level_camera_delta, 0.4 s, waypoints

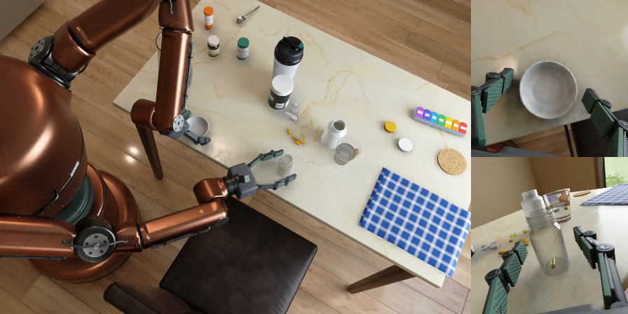R 222 1169 512, 91 8 40, 40 0 -92, 80. L -66 1180 652, 46 83 32, 57 0 -82, 112. Camera 1209, 5 91 42, 100 -6 0

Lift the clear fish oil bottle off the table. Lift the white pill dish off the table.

R500500500500500500462 L500500500500500500466
